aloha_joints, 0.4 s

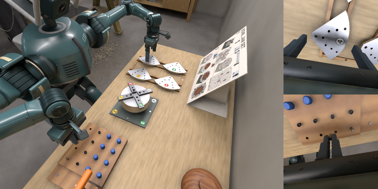R joints 133 75 -119 137 -74 92 -120, 294 -277 74, 0 0 -100, 0 -100 0, 6. L joints 137 85 -127 125 -82 96 -140, 331 365 58, 0 1 -100, 1 -100 -1, 110. Torso joints 255. Base. Camera 592 -429 617, -24 62 -75, 91 40 5
[2.389, 1.490, -2.218, 2.186, -1.431, 1.677, -2.451, 1.00, 2.323, 1.315, -2.075, 2.399, -1.286, 1.601, -2.100, 0.06, 0.255, 0.000, 0.000, 0.000]

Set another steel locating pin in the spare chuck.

[2.389, 1.490, -2.217, 2.186, -1.430, 1.677, -2.451, 1.00, 2.297, 0.911, -1.983, 2.238, -1.121, 1.465, -1.931, 0.00, 0.255, 0.000, 0.000, 0.000]
